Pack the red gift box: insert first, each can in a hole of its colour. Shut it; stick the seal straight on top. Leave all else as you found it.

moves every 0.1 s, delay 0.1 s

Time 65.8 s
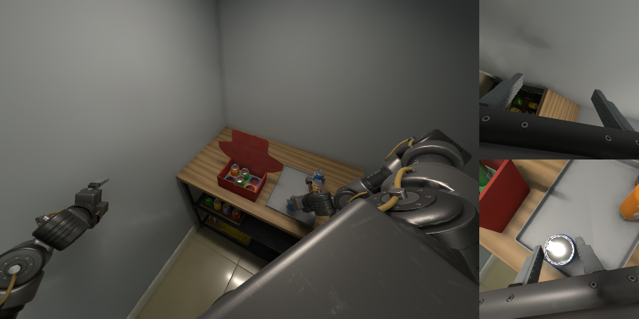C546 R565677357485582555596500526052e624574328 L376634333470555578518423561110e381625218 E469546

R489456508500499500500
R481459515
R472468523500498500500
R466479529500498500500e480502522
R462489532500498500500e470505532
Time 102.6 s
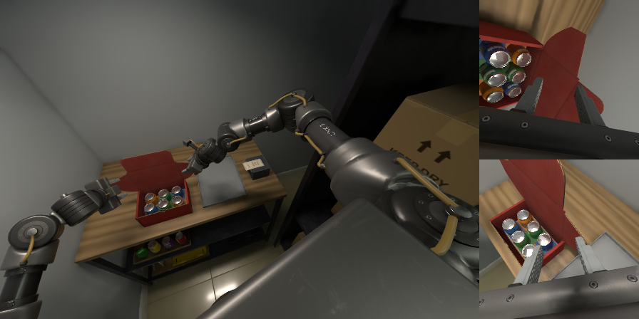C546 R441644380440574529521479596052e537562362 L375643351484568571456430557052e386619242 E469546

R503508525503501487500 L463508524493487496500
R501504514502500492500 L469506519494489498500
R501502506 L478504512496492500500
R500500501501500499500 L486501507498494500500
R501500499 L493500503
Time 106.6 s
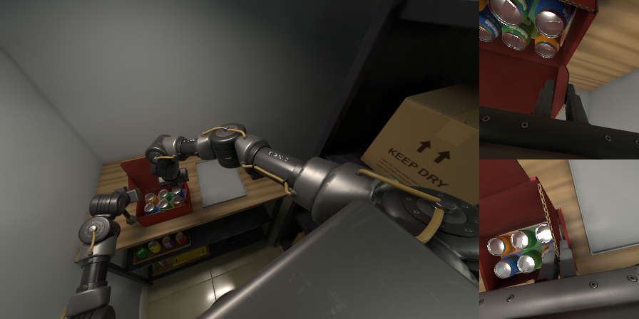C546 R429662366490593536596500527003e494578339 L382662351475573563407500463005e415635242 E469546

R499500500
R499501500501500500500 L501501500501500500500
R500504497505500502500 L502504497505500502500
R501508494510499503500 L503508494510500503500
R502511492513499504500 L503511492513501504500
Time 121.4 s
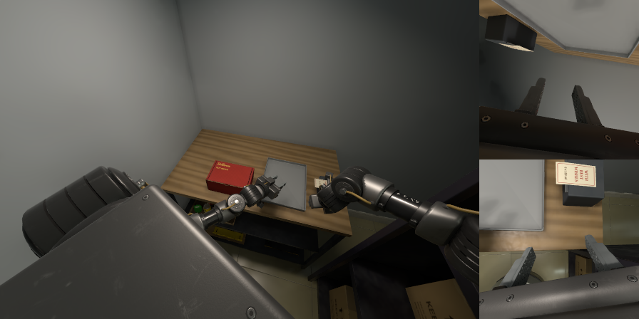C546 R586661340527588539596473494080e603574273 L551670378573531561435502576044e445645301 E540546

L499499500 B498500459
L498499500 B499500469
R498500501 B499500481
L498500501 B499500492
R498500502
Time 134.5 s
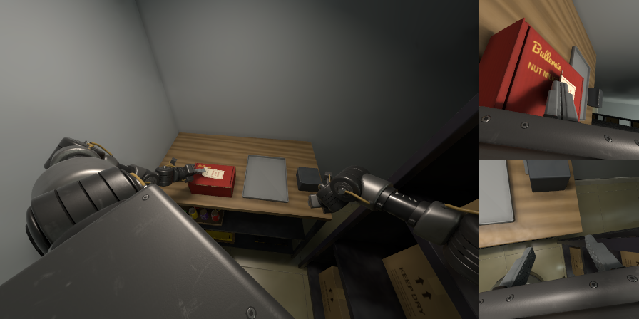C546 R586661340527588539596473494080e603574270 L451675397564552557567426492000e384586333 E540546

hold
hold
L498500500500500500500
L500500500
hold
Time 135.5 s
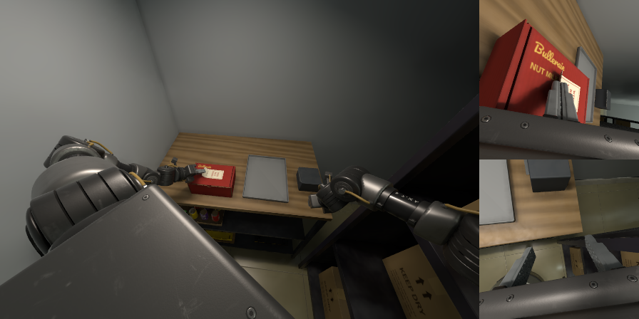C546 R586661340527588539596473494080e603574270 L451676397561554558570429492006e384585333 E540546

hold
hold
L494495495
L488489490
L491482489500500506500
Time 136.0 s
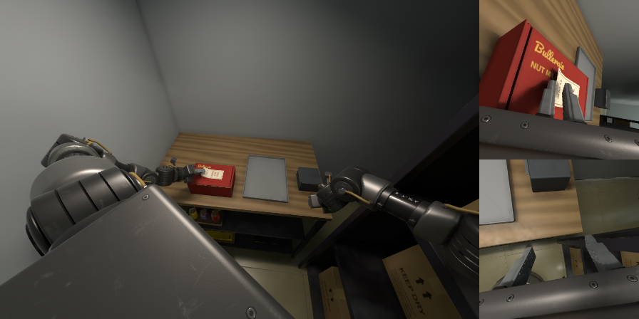C546 R586661340527588539596473494080e603574270 L449674395561554558570430492012e383581333 E540546

L500478492501500514500
L512482498502500523500
L521492503502501528500
L524503506502501531500
L523512506502501532500
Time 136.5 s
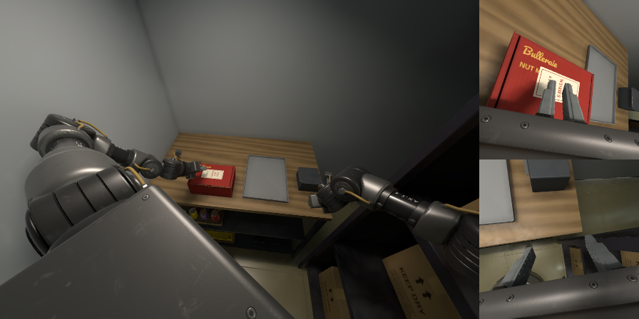C546 R586661341527588539596473494080e603575270 L455668394535573559593464490012e384574339 E540546

L521515505502500529500
L517513504501500525500
L511513503501500516500
L505516501500500507500
L500516499
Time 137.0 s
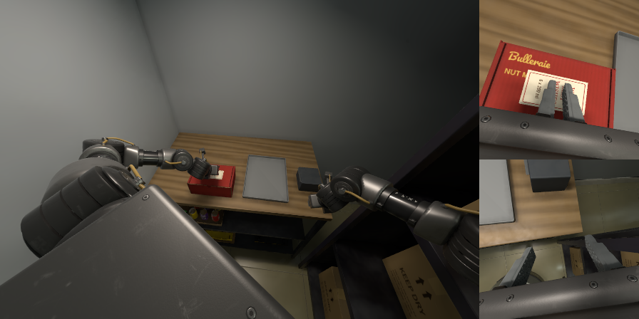C546 R586661340527588539596473494080e603574270 L463676396507579561599500489012e396594341 E540546

L498511499500500500540
L499506499500500500540
L500503499500500500540
L500501500500500500540
L500501500500500500540
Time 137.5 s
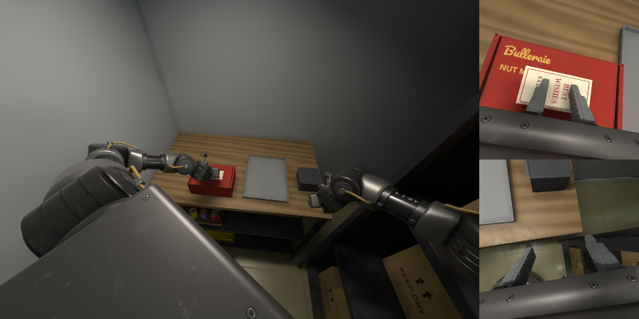C546 R586661341527588539596473494080e603575270 L463679396507579561599500489047e397595340 E540546

L499500500500500500540
hold
hold
hold
L500502500
L500503500
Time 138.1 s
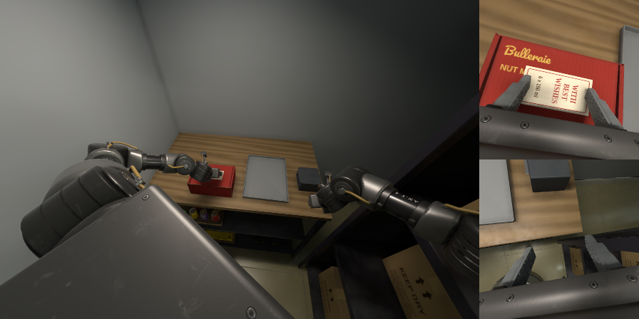C546 R586661340527588539596473494080e603575270 L462679396507579561599500488087e397595340 E540546

L500504500
L500504500500500500460
L500504500499500500460
L500504500499500500460
L501504501499500500460
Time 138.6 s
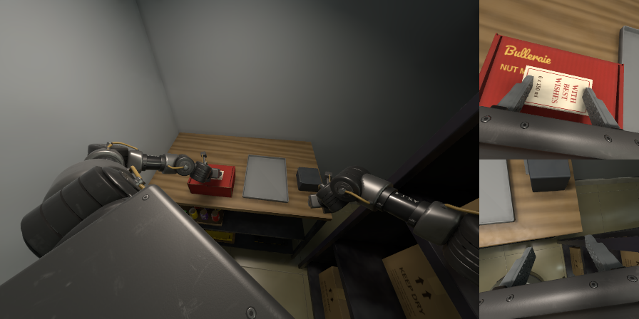C546 R586661341527588539596473494080e603575271 L462679397507578562599500488072e397595341 E540546

L501504501500500500460
L500504501500500500464
hold
hold
hold
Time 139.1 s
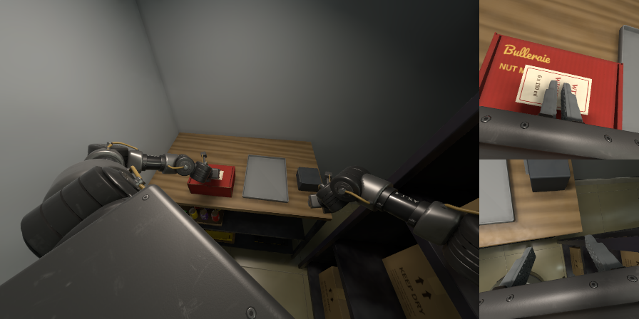C546 R586661341527588539596473494080e603575271 L462679396507578562599500488007e397596341 E540546

hold
L499494502
L497483502499500500540
L492475503500500500540
L484474501500500500540
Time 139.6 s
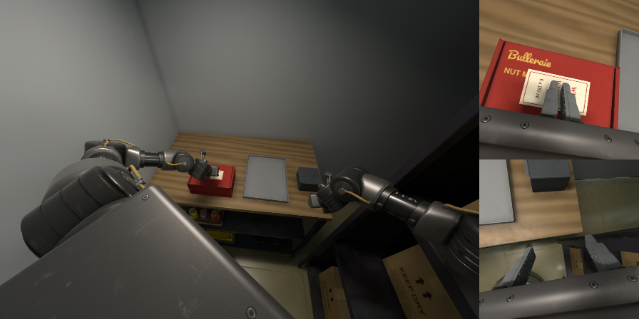C546 R586661340527588539596473494080e603574270 L461673396507579561599500488019e395591341 E540546

L471478502500500500540
L459483504500500500540
L452486506500500500534
L451487507
L455488506
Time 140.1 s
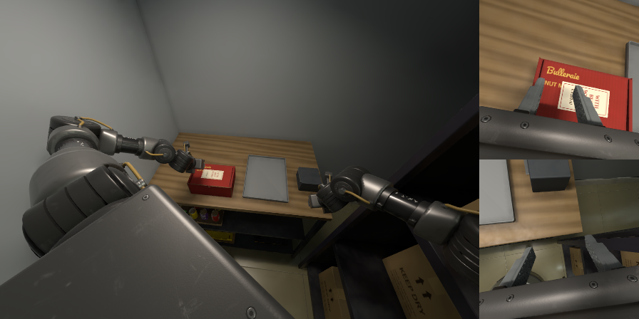C546 R586661340527588539596473494080e604574270 L440664399507579561599500488046e385568341 E540546

L461488505
L469491503
L479494502
L490497501
hold
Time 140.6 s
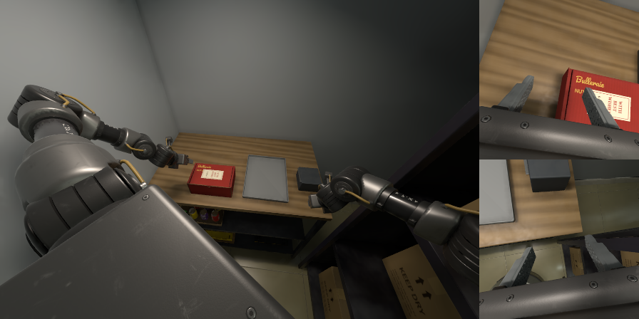C546 R586661341527588539596473494080e603574270 L426660401507579561599500488081e384554341 E540546

hold
hold
hold
hold
hold
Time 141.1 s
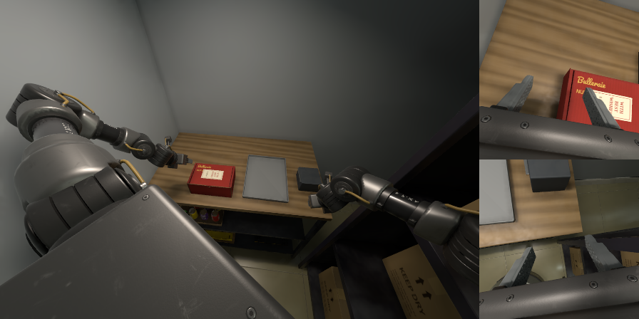C546 R586661340527588539596473494080e603574270 L425659401507579561599500488081e384554341 E540546

hold
hold
hold
hold
hold
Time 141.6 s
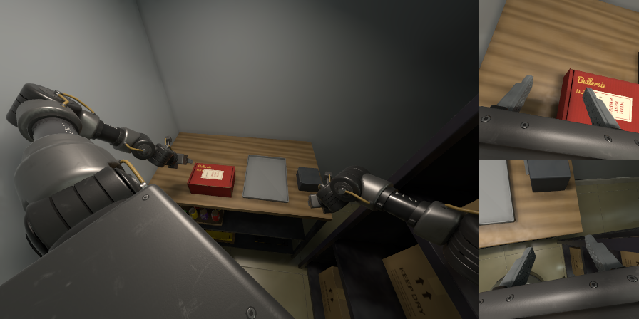C546 R586661340527588539596473494080e603574270 L425660401507579561599500488081e384554341 E540546

done
